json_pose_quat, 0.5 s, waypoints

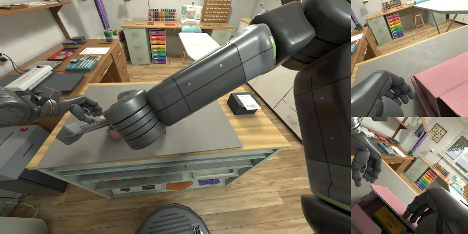R 434 79 180, 31 8 -95, 92 24 32, 21, tips 15 29 124, 21 65 126, 4 65 125, -13 65 121, -27 67 109. L 508 235 117, 3 -39 -92, -100 5 -5, 29, tips 14 -25 124, 21 -69 125, 4 -69 125, -12 -69 121, -27 -71 109. Base. Head -9 39. Camera 156 -11 467, 66 -12 -74, -16 -99 3
{"right": {"position": [0.434, 0.079, 0.180], "rotation": [0.100, 0.603, 0.781, 0.130], "gripper": 0.021, "thumb": [0.015, 0.029, 0.124], "index": [0.021, 0.065, 0.126], "middle": [0.004, 0.065, 0.125], "ring": [-0.013, 0.065, 0.121], "little": [-0.027, 0.067, 0.109]}, "left": {"position": [0.508, 0.235, 0.117], "rotation": [0.125, 0.671, -0.714, 0.156], "gripper": 0.029, "thumb": [0.014, -0.025, 0.124], "index": [0.021, -0.069, 0.125], "middle": [0.004, -0.069, 0.125], "ring": [-0.012, -0.069, 0.121], "little": [-0.027, -0.071, 0.109]}, "base": [0.000, 0.000, 0.000], "head": [-0.159, 0.677]}

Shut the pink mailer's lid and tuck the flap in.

{"right": {"position": [0.428, 0.082, 0.168], "rotation": [0.091, 0.617, 0.773, 0.116], "gripper": 0.018, "thumb": [0.015, 0.030, 0.124], "index": [0.020, 0.063, 0.126], "middle": [0.004, 0.064, 0.125], "ring": [-0.013, 0.064, 0.121], "little": [-0.027, 0.066, 0.109]}, "left": {"position": [0.532, 0.245, 0.126], "rotation": [0.054, 0.545, -0.828, 0.123], "gripper": 0.036, "thumb": [0.014, -0.021, 0.124], "index": [0.021, -0.072, 0.125], "middle": [0.004, -0.073, 0.125], "ring": [-0.012, -0.073, 0.121], "little": [-0.027, -0.075, 0.109]}, "base": [0.000, 0.000, 0.001]}
